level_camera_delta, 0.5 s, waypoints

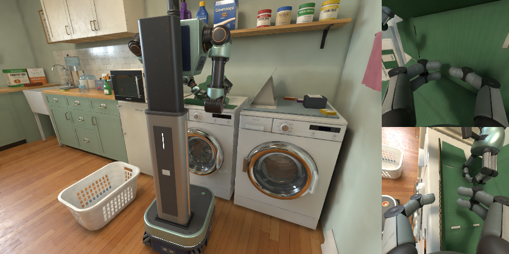R 112 286 1366, -51 56 65, 49 -43 76, 38, tips 0 -27 129, 12 28 131, -12 28 131. L 108 322 1499, 56 76 -34, -63 65 41, 13, tips 0 15 129, 12 -14 130, -12 -15 131. Base. Camera 1195, -1 35 94, 100 3 0

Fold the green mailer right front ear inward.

R531512471501499499501t500498500i500500500m500500500 L499513498497500499516t500516506i500500500m500500500 B500500500
